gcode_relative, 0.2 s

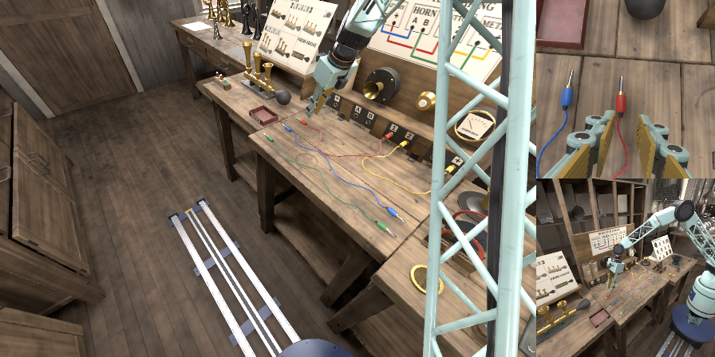R 916 373 89, 18 26 -95, 82 -57 0, 30. Camera 53 239 603, 61 25 -75, 37 -93 0

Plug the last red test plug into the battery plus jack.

G91 G1 X6.0 Y21.8 Z-3.4 A-0.3 B-0.3 C3.4 S29.5
